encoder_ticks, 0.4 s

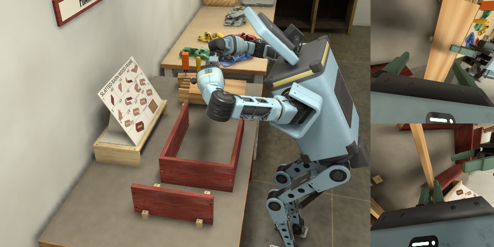R joints 113 33 -69 93 114 -74 -132, 523 -36 235, -11 69 -71, -12 70 70, 8. L joints 142 46 -102 115 -63 47 73, 477 61 251, 12 -65 -75, 13 -73 67, 110. Torso joints 368. Base. Camera -59 1610 1117, 35 -76 -55, -92 -39 -3
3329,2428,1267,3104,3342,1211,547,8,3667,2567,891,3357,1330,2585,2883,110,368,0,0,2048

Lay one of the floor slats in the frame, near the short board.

3329,2428,1268,3104,3343,1211,547,0,3648,2509,900,3338,1300,2520,2923,110,368,0,0,2048
